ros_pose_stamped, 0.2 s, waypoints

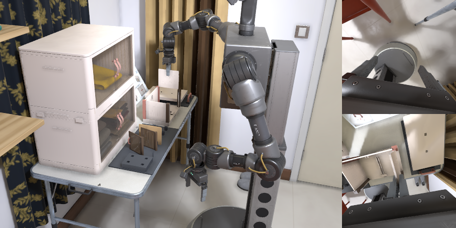R 485 -620 250, 0 1 -100, -14 -99 -1, 4. L 209 210 -10, 0 -1 -100, 65 -76 1, 110. Base. Camera 122 1481 1006, 14 -89 -44, -99 -17 2
right_pose: {position: {x: 0.4847, y: -0.6203, z: 0.2498}, orientation: {x: -0.998, y: 0.070, z: -0.001, w: 0.003}}
right_gripper: {position: 0.0041}
left_pose: {position: {x: 0.2091, y: 0.2103, z: -0.0098}, orientation: {x: 0.937, y: 0.348, z: 0.000, w: 0.004}}
left_gripper: {position: 0.1100}
base: {forward: 0.0000, left: 0.0000, turn_left: 0.000}

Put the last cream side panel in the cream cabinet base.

right_pose: {position: {x: 0.4838, y: -0.6205, z: 0.2455}, orientation: {x: -0.998, y: 0.070, z: -0.001, w: 0.003}}
right_gripper: {position: 0.0001}
left_pose: {position: {x: 0.2090, y: 0.2103, z: -0.0097}, orientation: {x: 0.937, y: 0.348, z: 0.000, w: 0.004}}
